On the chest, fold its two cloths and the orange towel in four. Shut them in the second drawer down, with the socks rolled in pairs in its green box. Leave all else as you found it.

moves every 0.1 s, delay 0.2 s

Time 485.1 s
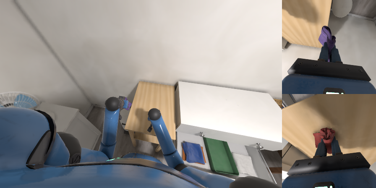C552 R530686327516596523405509529020e551654244 L471651349511582556402500520012e451655256 E511552

R501502500500500500491
R500503500500500500492
hold
hold
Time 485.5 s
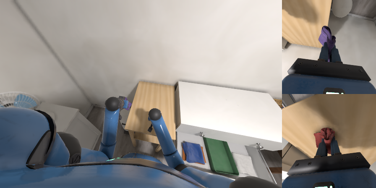C552 R531686327515596523405508529016e552654244 L471651349511582556402500520012e451655256 E511552

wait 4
R501495500501500501500
R501486499502499501500
R502477499504498502500
R503471500506497502500
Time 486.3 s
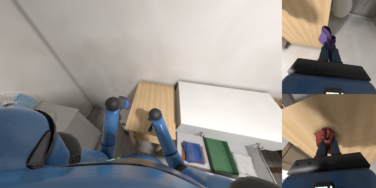C552 R531683327514596524404507528016e552654243 L471651349511582556402500520012e451655256 E511552

R507469501507497501500
R512470502508497500500
R518472504508496500500
R522473505508496500500
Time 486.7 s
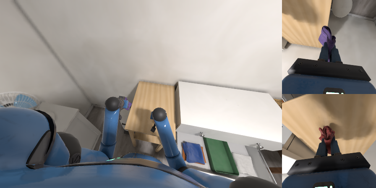C552 R533671327511594534403502525016e553654242 L471651349511582556402500520012e451655256 E511552

R524475504508498499500
R524477504508499498500
R525479504508499498500
R526481503508499498500
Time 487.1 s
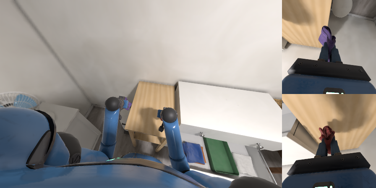C552 R544658329510588547402500520016e554655240 L471651349511582556402500520012e451655256 E511552

R522486502507500499500
R517491502505500499500
R509495501
R502498500
